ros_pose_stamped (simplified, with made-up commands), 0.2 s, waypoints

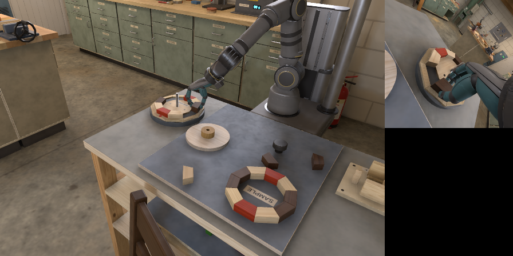R 421 -197 49, 1 0 -100, 32 -95 1, 23, tips 13 21 104, 17 56 105, 3 57 105. Base. Camera 1136 350 535, -66 -52 -55, -63 78 1
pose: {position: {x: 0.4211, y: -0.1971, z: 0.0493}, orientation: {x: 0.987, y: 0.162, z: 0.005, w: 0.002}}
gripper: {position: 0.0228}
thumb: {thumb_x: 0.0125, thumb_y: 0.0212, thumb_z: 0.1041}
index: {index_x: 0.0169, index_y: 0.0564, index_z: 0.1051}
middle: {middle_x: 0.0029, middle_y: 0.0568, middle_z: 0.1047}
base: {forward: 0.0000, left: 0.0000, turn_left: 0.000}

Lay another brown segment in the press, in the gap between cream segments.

pose: {position: {x: 0.4233, y: -0.2043, z: 0.0433}, orientation: {x: 0.987, y: 0.163, z: 0.009, w: 0.004}}
gripper: {position: 0.0084}
thumb: {thumb_x: 0.0139, thumb_y: 0.0392, thumb_z: 0.0990}
index: {index_x: 0.0167, index_y: 0.0434, index_z: 0.1011}
middle: {middle_x: 0.0032, middle_y: 0.0512, middle_z: 0.1028}
base: {forward: 0.0006, left: -0.0004, turn_left: 0.000}
